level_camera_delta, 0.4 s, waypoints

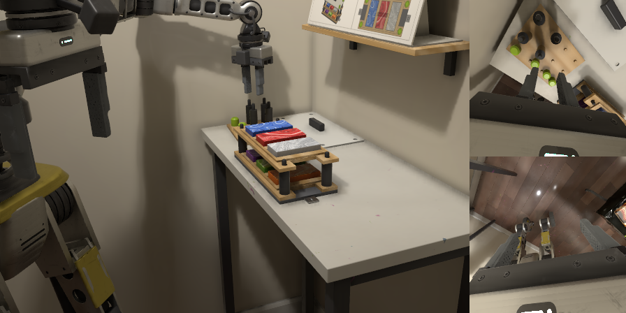R -186 170 488, 0 100 0, -37 0 -93, 110. L 35 337 1347, 2 100 0, 72 -2 -70, 34. Base. Camera 465, -2 37 93, 100 5 0

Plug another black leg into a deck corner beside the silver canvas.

R501500501 L498523525501495502500 B500500500
